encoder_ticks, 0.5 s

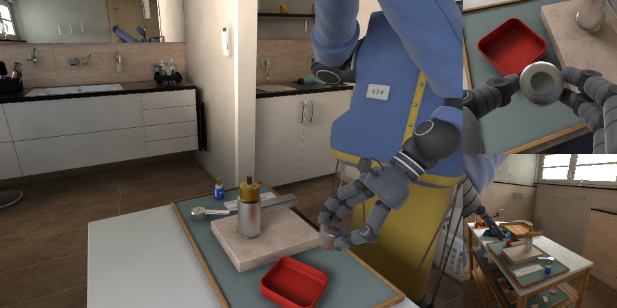R joints 126 -18 -122 127 -76 5 -4, 546 43 852, 47 -44 -77, -67 -74 1, 47, tips 0 -34 176, 15 35 178, -15 35 178. Torso joints 566. Camera 1077 259 1231, -66 -66 -35, -70 71 -1
3484,1841,660,3491,1178,2100,1998,47,0,-34,176,15,35,178,-15,35,178,566

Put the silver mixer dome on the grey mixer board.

3387,1822,626,3463,1143,2035,2024,32,0,-2,163,15,7,169,-15,8,170,566
